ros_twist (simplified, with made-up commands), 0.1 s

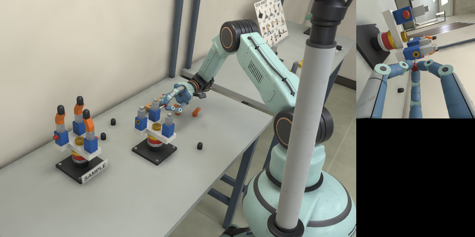R 455 -33 934, 3 100 -3, 71 0 71, 8, tips 0 -13 145, 9 6 144, -10 6 145. Base. Camera -138 848 1609, 43 -70 -57, -81 -58 11

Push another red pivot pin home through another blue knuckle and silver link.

twist: {linear: {x: -0.008, y: 0.032, z: 0.004}, angular: {x: 0.00, y: 0.00, z: 0.00}}
gripper: {position: 0.000}
thumb: {thumb_x: 0.000, thumb_y: 0.000, thumb_z: 0.000}
index: {index_x: 0.000, index_y: 0.000, index_z: 0.000}
middle: {middle_x: 0.000, middle_y: 0.000, middle_z: 0.000}
cmd_vel: {linear: {x: 0.000, y: 0.000}, angular: {z: 0.00}}
